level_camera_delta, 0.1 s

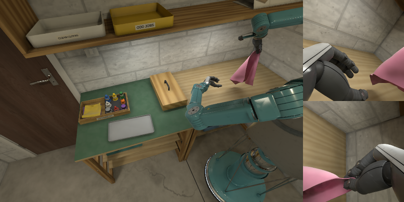R 634 464 796, 38 90 -22, 48 1 88, 0, tips 16 42 125, 22 51 126, 4 46 124. L 441 668 744, 95 31 5, 5 1 -100, 38, tips 15 -20 125, 21 -73 125, 4 -73 126. Base. Camera 1609, -4 75 66, 100 6 0

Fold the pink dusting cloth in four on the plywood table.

R501500500499503496500t502526489i497482492m501495497 L500500500t500501500i500500500m500500500 B500500500
